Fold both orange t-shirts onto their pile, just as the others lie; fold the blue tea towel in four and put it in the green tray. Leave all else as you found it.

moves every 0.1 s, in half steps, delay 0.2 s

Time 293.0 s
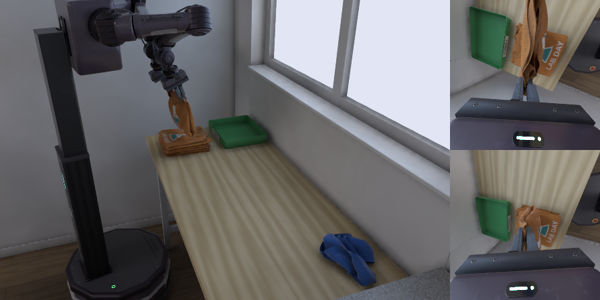C527 R454647674530594517419534453007e477551611 L434647707529594517419534453007e392550756

hold
hold
hold
hold
hold
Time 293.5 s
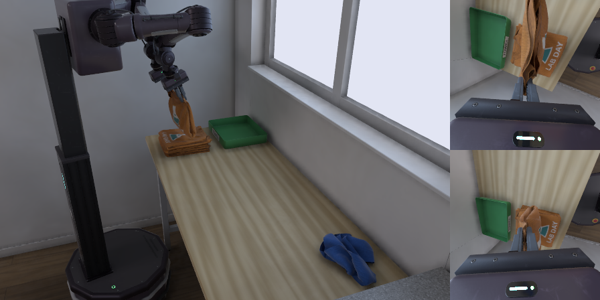C527 R454647673529594517419534453007e477551611 L435647706529594517419534453007e392550756

R491498498 L494498498
R484498500500502500500 L487498499500502500500
R476498500500504500500e496494523 L480498501500504500500
R470498500500504500500e494488532 L476498503499504502500
R470498500499504502500e492488533 L475498504499504502500
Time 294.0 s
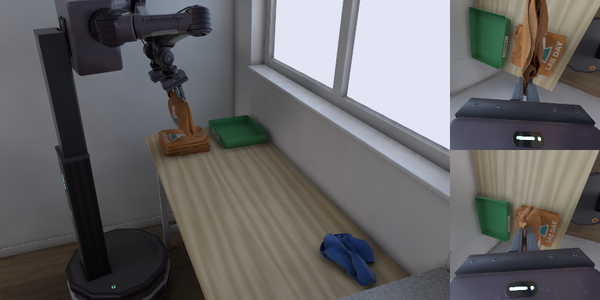C527 R452647673529594517418534454007e476550614 L433647706529594517418534454007e390550757

R470498500499504502500e492490530 L473498503500506500500
R470498498499504502500e489486533 L475498502500506500500
R470498498499506502500e488486535 L476498500499504502500
R469498499e487488536 L477498501499504502500
R470498500500504500500e488488532 L477498501500504500500
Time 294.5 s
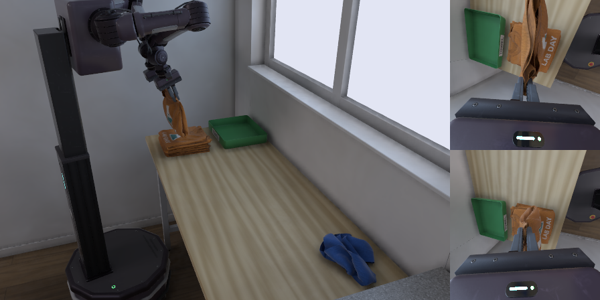C527 R445647673529595515416533456007e474547621 L427647707529595515416533457007e387550760

R469498499500506500500e488486529 L475498502500504500500
R470498498499506502500e486486528 L475498502500504503500
R470498498499504502500e485488529 L475498502500504503500
R470498498499504502500e484488531 L476498500500506500500
R470498498499504502500e481486531 L476498500500506500500
